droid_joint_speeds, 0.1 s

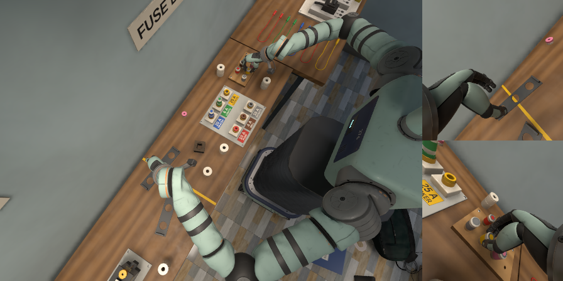R joints 46 60 -49 113 59 -79 80, 512 -221 47, 0 0 -100, 100 8 0, 15, tips 13 26 104, 18 53 105, 3 54 105. L joints 43 69 -25 95 85 -78 44, 569 374 150, 0 0 -100, -99 10 0, 45, tips 12 -11 104, 18 -69 105, 3 -68 105. Torso joints 249. Base. Camera 370 397 860, 14 -27 -95, -86 -51 2

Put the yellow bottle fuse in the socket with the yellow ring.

[0.12, 0.09, 0.06, 0.12, 0.23, -0.16, 0.06, 1.00, 0.000, 0.000, 0.000, 0.000, 0.000, 0.000, 0.000, 0.000, 0.000, 0.00, 0.00, 0.00, 0.00, 0.00, 0.00, 0.00, 0.43, 0.000, 0.000, 0.000, 0.000, 0.000, 0.000, 0.000, 0.000, 0.000, 0.000, 0.000, 0.000, 0.00]
